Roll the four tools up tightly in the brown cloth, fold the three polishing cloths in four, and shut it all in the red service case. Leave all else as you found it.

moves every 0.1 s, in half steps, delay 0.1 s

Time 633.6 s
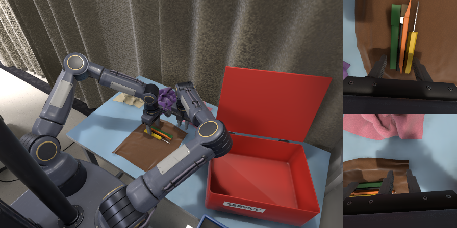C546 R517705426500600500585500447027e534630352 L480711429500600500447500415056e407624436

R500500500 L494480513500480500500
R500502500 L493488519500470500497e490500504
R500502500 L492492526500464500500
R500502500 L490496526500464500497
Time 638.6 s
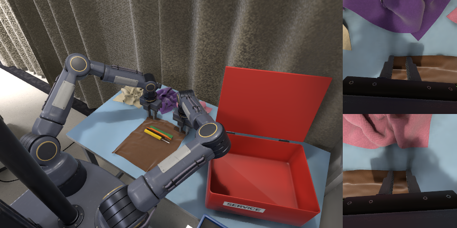C546 R519717429500600501584500446026e535637355 L476717455500600500585500447026e407624436

L498506498
R498506498500500500496 L498506498500500500496
L500506498
R496504501500500500493 L500506498500500500493
L502504498
R496504501 L501504496
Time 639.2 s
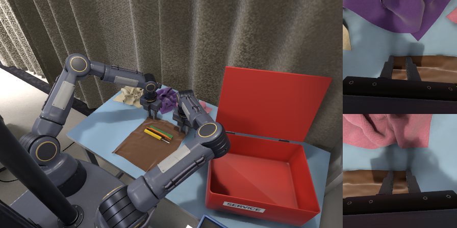C546 R518717429500600501584500446019e534637355 L476717455500600500585500447019e408624436

R498504498498500500495 L501504496500500500496
R496504499 L501506496500500500493
R496504499500500500496
R496504499500500500494 L499504496500500500496
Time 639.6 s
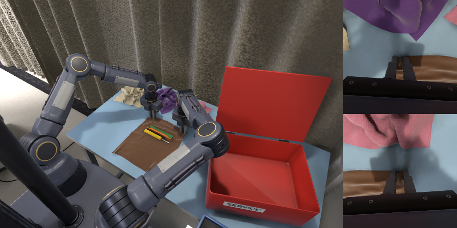C546 R518717429500600500584500446011e534637356 L477717455500600500585500447012e408624436

R498504498
R498504498500500500497 L497506496500500500497
hold
R502506498500500498497 L496506499500500502497
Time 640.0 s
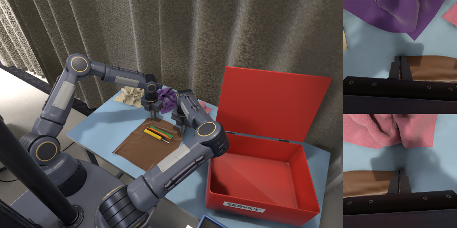C546 R517717430499600501584501446002e534637356 L478717454501600500585499447002e408624436

R500506498 L498506498
hold
hold
R501504496
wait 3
R499502496 L496504499
R499498496 L496502499502500500500
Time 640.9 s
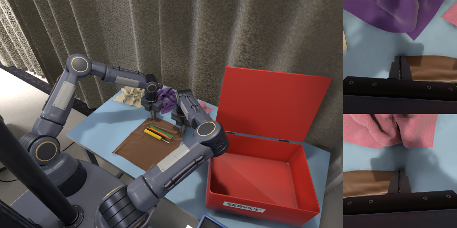C546 R517717430500600501584500446002e534637356 L478717454500600500585500447002e409625436

R499494496502500498500 L496496499
R499486494504500497500 L496490499504500497500
R499480492505500495500 L495482497508500497500
R496476490509500492500 L493476495511500494500
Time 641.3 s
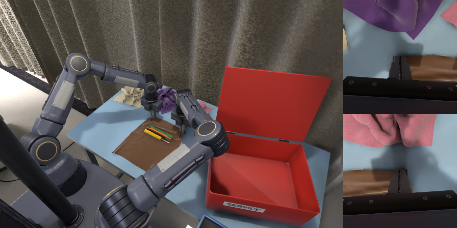C546 R516715429502600503585500447002e534634354 L478715454502600503584500447002e408622435

R496474489513500492500 L490474492513500494500
R494472487514500489500 L490474490517500491500
R491472485516500489500 L489474486518500489500
R491474483518500487500 L487474484518500489500
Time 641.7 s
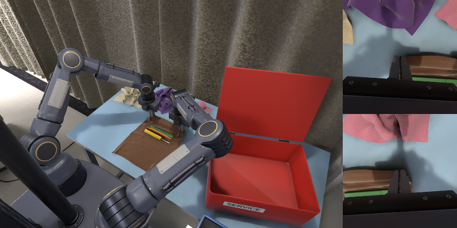C546 R515710427508599513585500447002e534627349 L476710452509599513584500446002e404614431

R490476479520500486500 L485474482520500488500
R488476478522500486500e498466464 L484476480522500488500
R488478476522500486500 L484480476522500486500
R485482474522500486500 L482484477522498486500
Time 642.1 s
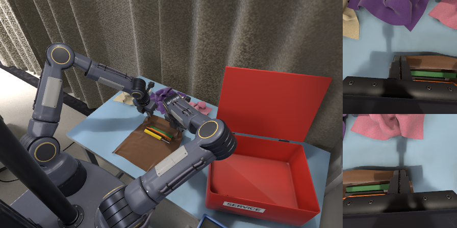C546 R513705423517595528585500447002e533619342 L474705448517595527584500446002e400605424

R485488472522500486500 L482486477522498486500
R485490472522502484500 L481490475524500486500e498468464
R485494472522502484500 L479494473522500488500
R485498472522500486500 L479498473522500488500
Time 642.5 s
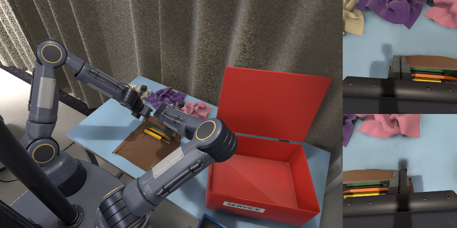C546 R510703418527587541584500446002e530613337 L471703443526587542584500447002e399598416

R485502474520500486500 L481502475520500488500
R488504476518500487500 L482506479520500488500
R486508476518500489500 L482510481518498489500
R488510476516500489500 L484512480516498489500
